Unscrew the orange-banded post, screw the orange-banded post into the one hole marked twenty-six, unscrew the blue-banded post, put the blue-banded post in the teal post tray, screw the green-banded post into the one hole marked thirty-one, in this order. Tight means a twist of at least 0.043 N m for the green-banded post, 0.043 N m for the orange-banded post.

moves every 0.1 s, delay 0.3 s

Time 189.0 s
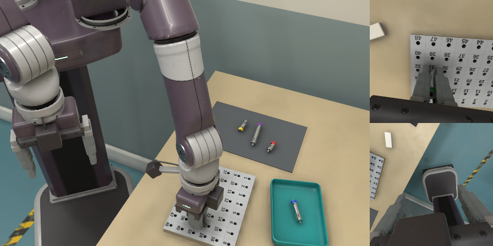C544 R446632359501600500404500471094e403531392 L505677357500600500555500584012e488560389

L499499501500554500500
L499499501500554500500
L499499501500553500500
L499499501500553500500
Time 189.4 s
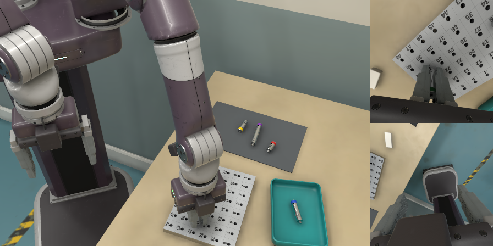C544 R446632359501600500404501471094e403531392 L505677357500600500598500521012e488560389

L499499501500554500500
L499499501500554500500
L499499501500554500500
L499499501500553500500
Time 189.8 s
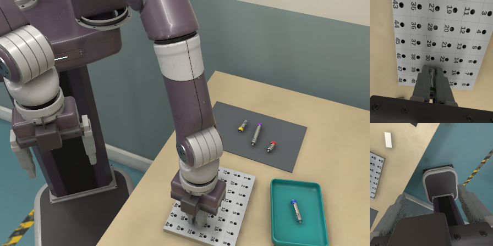C544 R446632359501600500404501471094e403531392 L505677357499600500585501447012e488560389

L499499501500553500500
L499499501500554500500
L499499501500554500500
L498499501500551500500
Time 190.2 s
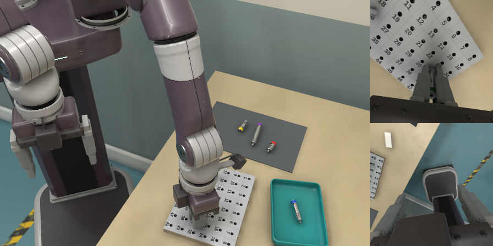C544 R446632359501600500404501471094e403531392 L505677357499600501523501403012e488560389

L498499501500533500500
L499499501500513500500
hold
hold
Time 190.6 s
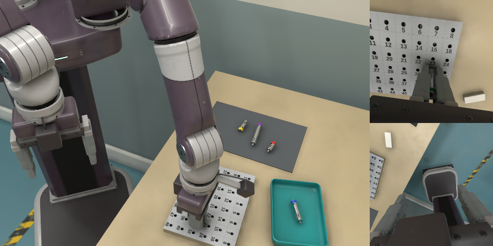C544 R446632359501600500404500471094e403531392 L505677357499600501450500414012e488560389

L499499500500500500526
hold
hold
L499499501
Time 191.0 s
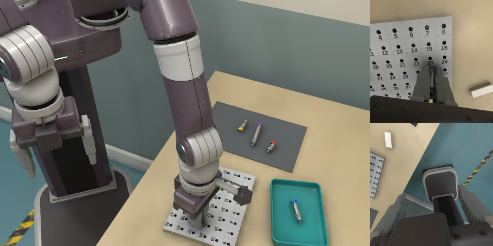C544 R446632359501600500404501471094e403531392 L505677357499600501440500420012e488560389

L499498501
L499492501
L499484501
L499472501
L498462502500500500540
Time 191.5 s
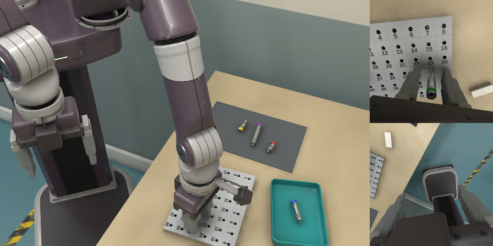C544 R446632359501600500404501471094e403531392 L505678357499600501440500420038e488560389

L495457508500500500540
L490457515500500500540
L486461524501500500516
L483465529
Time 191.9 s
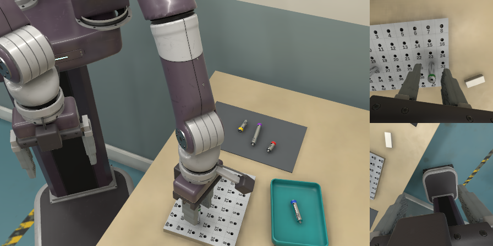C544 R446632359501600500404500471094e403531392 L505667357500600500440500420049e486552392

L485475525
L489483517
L494492509
hold
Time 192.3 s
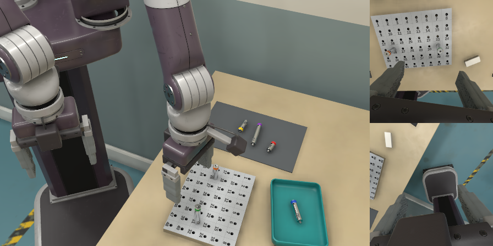C544 R446632359501600500404500471094e403531392 L500651366500600500440500420094e481536401

hold
L499499501
hold
hold
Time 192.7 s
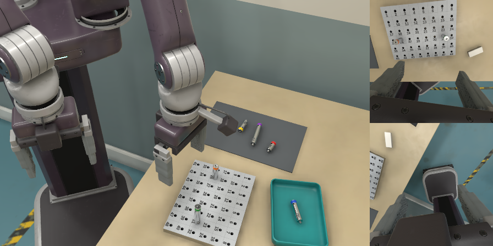C544 R446632359501600500404501471094e403531392 L497647370500600501440500420094e479531404

hold
hold
hold
hold
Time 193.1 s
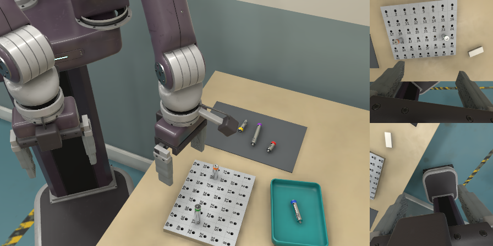C544 R446632359501600500404501471094e403531392 L497647370499600501440501420094e479531404

hold
hold
hold
hold
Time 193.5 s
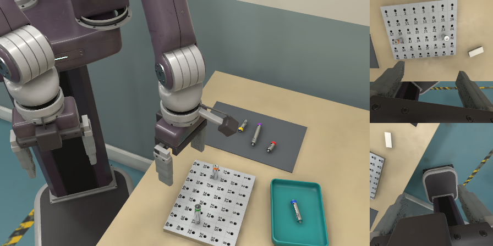C544 R446632359501600500404501471094e403531392 L497647370499600501440501420094e479531404

done
